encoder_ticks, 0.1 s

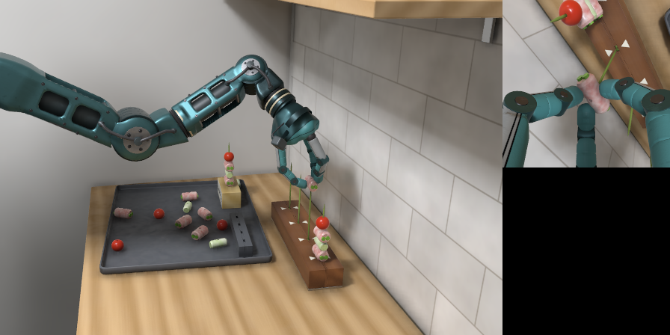R joints -7 53 67 -46 -84 -111, 724 -20 188, 37 -9 -92, -36 90 -24, 15, tips 0 -12 150, 20 12 153, -11 6 150. Torso joints 692. Base. Camera 355 -980 587, 22 91 -35, 97 -24 1
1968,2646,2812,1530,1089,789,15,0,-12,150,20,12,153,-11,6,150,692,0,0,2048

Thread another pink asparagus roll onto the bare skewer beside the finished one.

1968,2643,2810,1529,1091,792,1,0,-9,149,8,4,147,-5,3,147,692,0,0,2048
